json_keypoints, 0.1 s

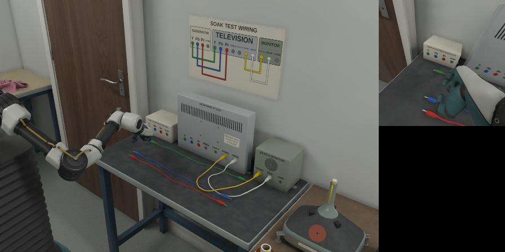R 524 -404 866, 9 41 -91, 99 -14 4, 11, tips 17 29 106, 17 65 108, 6 44 74, -10 40 66, -21 39 60. Base. Camera -634 -1436 1703, 75 48 -44, 54 -84 0
{"arm": {"points": [513.4, -453.1, 974.5, 509.2, -401.8, 865.0, 539.5, -406.2, 866.1], "thumb": [17.2, 28.9, 106.1], "index": [17.4, 65.3, 107.7], "middle": [6.0, 43.8, 74.1], "ring": [-10.1, 40.2, 65.7], "little": [-21.4, 38.8, 59.5]}, "base": [0.0, 0.0, 0.000]}

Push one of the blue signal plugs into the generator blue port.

{"arm": {"points": [512.8, -454.6, 968.3, 508.8, -403.0, 859.0, 538.8, -407.4, 860.1], "thumb": [17.2, 28.8, 106.1], "index": [17.4, 65.4, 107.4], "middle": [6.0, 44.0, 74.4], "ring": [-10.2, 40.1, 65.6], "little": [-21.1, 38.9, 59.6]}, "base": [0.0, -0.2, 0.000]}
